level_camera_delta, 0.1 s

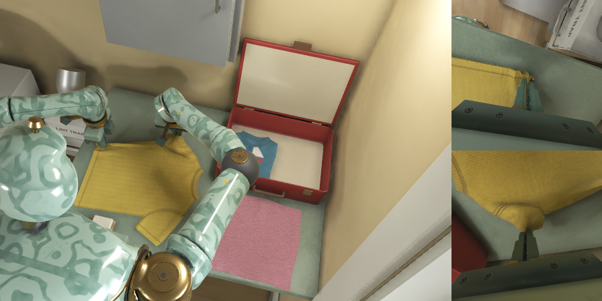R -67 1055 811, 5 95 30, -99 1 14, 3. L -298 1091 779, 1 100 5, 13 -6 99, 4. Base. Camera 1114, 7 81 58, 100 -8 0

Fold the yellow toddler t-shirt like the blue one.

R498488485504500500497 L500496498504500500502
